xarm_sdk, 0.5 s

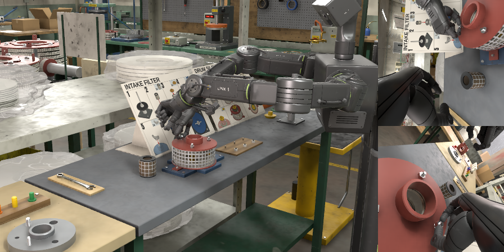R 604 52 87, 15 -11 -98, 50 86 -2, 2, tips 15 29 90, 15 51 91, 5 37 56, -8 34 51, -18 34 46. L 638 258 183, 52 25 -82, -42 91 0, 11, tips 15 -23 90, 15 -56 92, 6 -37 62, -8 -34 56, -18 -33 50. Base. Camera 388 1690 614, 11 -95 -28, -99 -12 1
right.set_servo_cartesian([604.2, 52.1, 86.7, -179.1, 10.9, 150.0])
right.set_gripper_position(19)
right.move_thumb(15.1, 29.4, 90.0)
right.move_index(15.0, 50.9, 90.9)
right.move_middle(5.5, 36.6, 56.3)
right.move_ring(-8.2, 33.8, 50.8)
right.move_little(-17.5, 33.6, 46.1)
left.set_servo_cartesian([637.8, 257.9, 182.6, 179.9, 35.2, -154.9])
left.set_gripper_position(111)
left.move_thumb(14.6, -23.3, 90.2)
left.move_index(14.8, -56.1, 91.5)
left.move_middle(5.5, -36.9, 61.9)
left.move_ring(-8.4, -33.7, 55.5)
left.move_little(-18.1, -32.9, 49.8)
base.move(0.0, 0.0, 0.0)

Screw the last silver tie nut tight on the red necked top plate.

right.set_servo_cartesian([602.2, 52.2, 86.5, -180.3, 11.0, 109.9])
right.set_gripper_position(0)
right.move_thumb(15.7, 37.6, 85.8)
right.move_index(17.0, 43.2, 86.9)
right.move_middle(5.5, 37.4, 52.7)
right.move_ring(-8.2, 34.7, 47.6)
right.move_little(-17.8, 34.8, 43.3)
left.set_servo_cartesian([638.6, 258.4, 182.1, 180.0, 35.2, -154.9])
left.set_gripper_position(114)
left.move_thumb(14.6, -23.4, 90.2)
left.move_index(14.0, -56.7, 91.5)
left.move_middle(5.5, -36.9, 62.0)
left.move_ring(-8.5, -33.7, 55.0)
left.move_little(-17.9, -32.9, 49.8)
base.move(0.0, 0.1, 0.0)
